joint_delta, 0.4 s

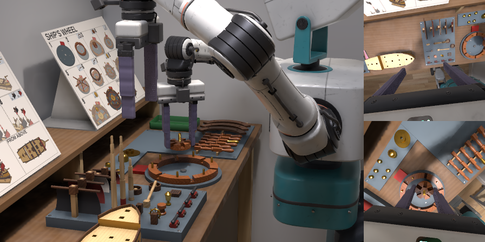R joints 99 35 -82 107 -79 101 -48, 414 -129 75, 0 -1 -100, -85 -53 0, 59. L joints 155 46 -122 90 132 -110 39, 380 290 290, 0 0 -100, 0 -100 0, 128. Torso joints 213. Base. Camera 1 1392 584, 25 -93 -27, -97 -26 -1

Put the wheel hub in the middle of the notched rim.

R466451477529469458589490 L500501500501500501500500 B500500500
